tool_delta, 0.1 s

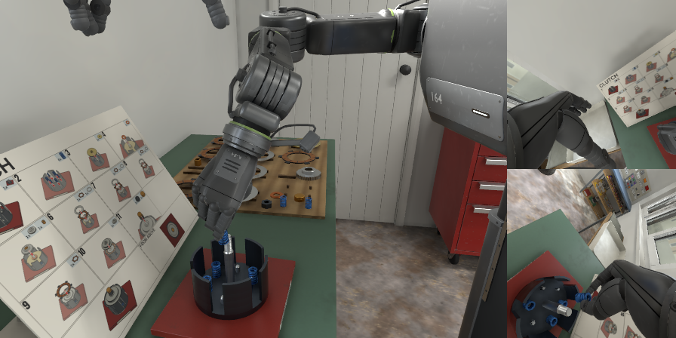R -52 259 409, -25 93 28, -37 17 -91, 5, tips 12 27 104, 13 50 106, 6 38 54, -8 35 49, -18 34 44. L -77 -9 297, 0 100 0, 100 0 5, 81, tips 13 10 103, 18 -89 104, 3 -90 105, -11 -90 102, -24 -88 86. Base. Camera 410, -1 38 92, 100 3 0

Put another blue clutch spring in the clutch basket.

R500513498501500505495t501506498i501493498m500500500r500500500l500500500 L501500500 B500500500
